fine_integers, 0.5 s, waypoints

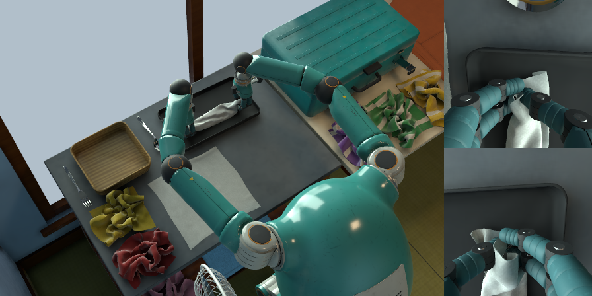R 643 -94 809, -6 1 -100, -100 1 6, 0, tips 0 -20 143, 12 -10 142, -12 -8 142. L 650 141 811, -6 0 -100, 100 -1 -6, 0, tips 0 9 145, 12 -2 145, -12 -5 147. Base. Camera -315 635 2466, 43 -29 -85, -53 -85 2
64272,-9382,80856,21803,-22109,-749,0,0,-2039,14267,1151,-1023,14153,-1152,-823,14248,64968,14111,81120,-22051,-21773,677,0,0,898,14467,1152,-185,14534,-1152,-472,14669,0,0,0

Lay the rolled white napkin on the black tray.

64131,-9444,80493,21618,-21929,-949,0,0,-945,13859,1152,-1502,13885,-1152,-1489,13841,64954,14131,80675,-21921,-21662,767,52,0,-971,13476,1151,1113,13842,-1152,1225,13805,-55,-58,0
